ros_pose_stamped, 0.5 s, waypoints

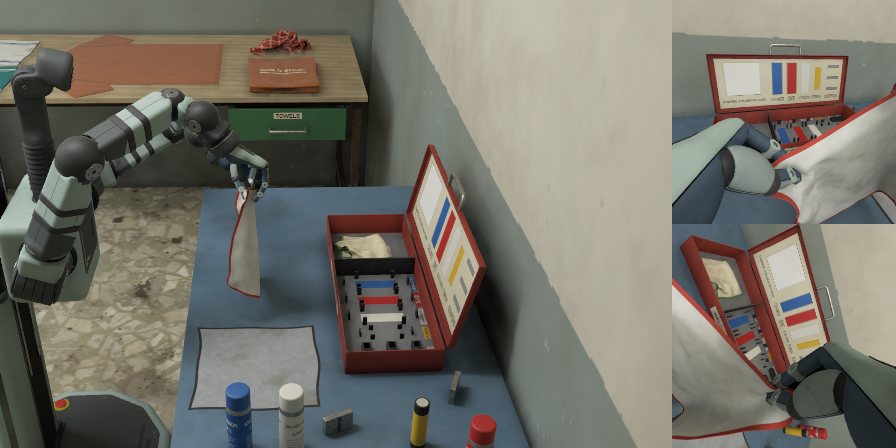R 523 -118 302, 5 -30 -95, 99 17 0, 0, tips 12 37 104, 19 41 105, 4 39 106, -10 38 102. L 501 44 216, 10 -77 -63, -99 -12 -1, 0, tips 10 -35 104, 18 -41 105, 2 -39 106, -11 -38 102. Base. Camera 556 -1609 1132, 8 85 -52, 100 -8 3
right_pose: {position: {x: 0.5227, y: -0.1177, z: 0.3022}, orientation: {x: 0.637, y: 0.755, z: -0.098, w: 0.119}}
right_gripper: {position: 0.0000}
right_thumb: {thumb_x: 0.0124, thumb_y: 0.0366, thumb_z: 0.1038}
right_index: {index_x: 0.0186, index_y: 0.0415, index_z: 0.1053}
right_middle: {middle_x: 0.0040, middle_y: 0.0385, middle_z: 0.1058}
right_ring: {ring_x: -0.0103, ring_y: 0.0382, ring_z: 0.1020}
left_pose: {position: {x: 0.5008, y: 0.0441, z: 0.2164}, orientation: {x: 0.673, y: -0.600, z: 0.328, w: 0.281}}
left_gripper: {position: 0.0000}
left_thumb: {thumb_x: 0.0098, thumb_y: -0.0349, thumb_z: 0.1044}
left_index: {index_x: 0.0179, index_y: -0.0406, index_z: 0.1050}
left_middle: {middle_x: 0.0020, middle_y: -0.0389, middle_z: 0.1056}
left_ring: {ring_x: -0.0105, ring_y: -0.0383, ring_z: 0.1022}
base: {forward: 0.0000, left: 0.0000, turn_left: 0.000}

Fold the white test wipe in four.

right_pose: {position: {x: 0.5081, y: -0.1106, z: 0.2924}, orientation: {x: 0.638, y: 0.765, z: -0.055, w: 0.067}}
right_thumb: {thumb_x: 0.0160, thumb_y: 0.0591, thumb_z: 0.0924}
right_index: {index_x: 0.0158, index_y: 0.0254, index_z: 0.0975}
right_middle: {middle_x: 0.0042, middle_y: 0.0315, middle_z: 0.1011}
right_ring: {ring_x: -0.0106, ring_y: 0.0390, ring_z: 0.1020}
left_pose: {position: {x: 0.4924, y: 0.0671, z: 0.2379}, orientation: {x: 0.671, y: -0.680, z: 0.221, w: 0.197}}
left_thumb: {thumb_x: 0.0157, thumb_y: -0.0601, thumb_z: 0.0928}
left_index: {index_x: 0.0163, index_y: -0.0265, index_z: 0.0985}
left_middle: {middle_x: 0.0044, middle_y: -0.0314, middle_z: 0.1015}
left_ring: {ring_x: -0.0105, ring_y: -0.0387, ring_z: 0.1021}
base: {forward: 0.0002, left: 0.0000, turn_left: 0.000}
